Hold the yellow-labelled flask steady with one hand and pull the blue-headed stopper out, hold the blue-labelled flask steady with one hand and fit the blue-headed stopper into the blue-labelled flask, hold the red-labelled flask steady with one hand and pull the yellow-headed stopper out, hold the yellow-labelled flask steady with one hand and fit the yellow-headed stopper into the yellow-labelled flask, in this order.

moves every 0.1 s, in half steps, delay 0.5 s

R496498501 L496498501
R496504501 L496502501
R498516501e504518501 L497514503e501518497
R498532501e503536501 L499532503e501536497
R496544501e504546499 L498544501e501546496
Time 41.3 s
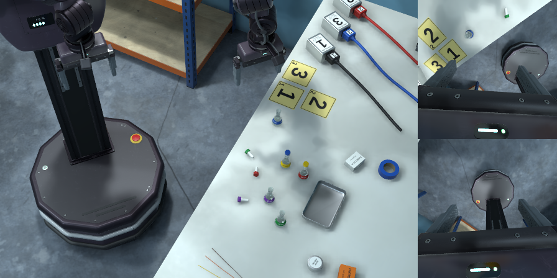C556 R424804494500600500407500463110e352707479 L531831519500600500407500463110e510734586

R497552503e507546496 L498550501e504548494
R497548503e508544498 L496544501e503544497
R498540501e504542501 L497538503e501542497
R498538501e503542501 L497538503e501542497
R496540501e502542499 L497542503e501544497
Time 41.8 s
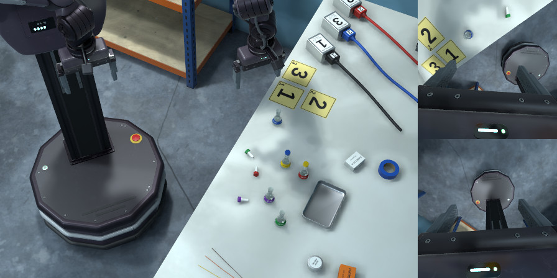C556 R424811494500600500407500463110e352714479 L531838519500600500407500463110e510740585

R496536501e502540499 L496536501e501540497
R498524501e497534505 L498522501e497532499
L498506501
hold
hold
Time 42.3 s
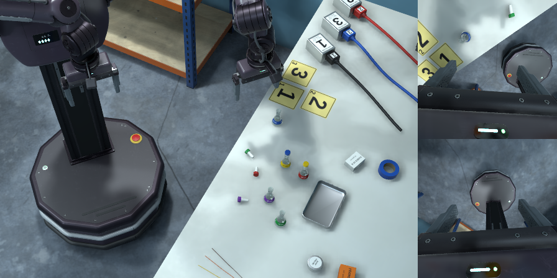C556 R424824494500600500407500463110e353726478 L531850519500600500407500463110e511752586

hold
hold
R496500501500526500500 L499502496492500496500
R496500501500558500500 L499502490483500493495
R497500503500584500500 L499504484476500491500
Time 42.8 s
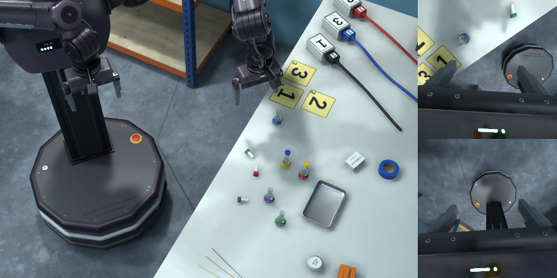C556 R424827494500600500407500463110e352730479 L531853519500600500407500463110e510756586

R497500503500600500500 L499506477471500488485
R498500501498606501500 L502508474468500485500
R497500499498608501500 L504506473465500484487
R496500501499608498500 L504506473466500486500
R496498501499610498500e505518484 L507506475466500486490
